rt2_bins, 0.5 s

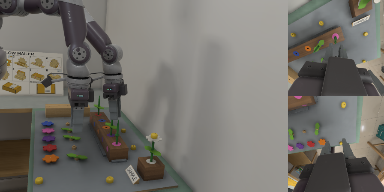R 372 -241 183, 0 0 -100, 0 -100 0, 40. L 526 -128 173, 11 -7 -99, -55 -84 0, 22. Base. Camera 268 -1025 491, 36 90 -25, 93 -35 10

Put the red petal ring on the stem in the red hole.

0 128 128 128 128 128 128 145 47 156 106 134 140 133 196 128 128 128
